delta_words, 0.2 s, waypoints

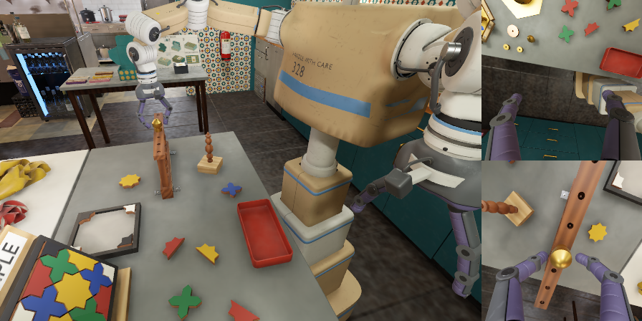R -300 385 816, 0 100 0, -85 0 -53, 44, tips 0 -31 146, 0 30 146. L 222 277 222, 0 100 0, -47 0 88, 126, tips 0 75 146, 0 -74 147. Base. Camera 599, 0 56 83, 100 0 0

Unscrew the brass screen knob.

R right 0 cw 16 open 1i500500500 L right 0 tipaway 0
